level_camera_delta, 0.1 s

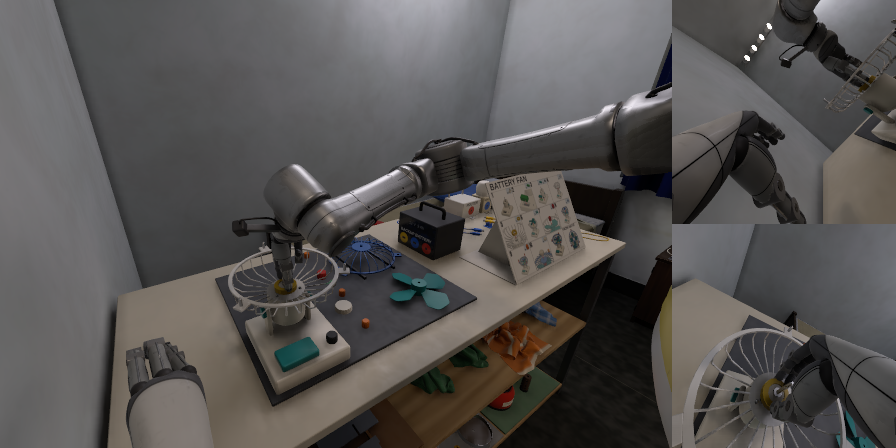R -106 346 532, -1 100 -1, -26 1 97, 30, tips 15 27 134, 25 74 136, 7 74 135, -11 43 71. L -215 350 261, -60 59 55, 24 78 -58, 104, tips 9 10 133, 25 -112 135, 7 -113 135, -11 -113 131. Base. Camera 507, 0 39 92, 100 1 0

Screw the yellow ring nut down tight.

R500501499502510499505t499495501i500499500m500501500r500500500 L499501501500500500500m500500500 B500500500
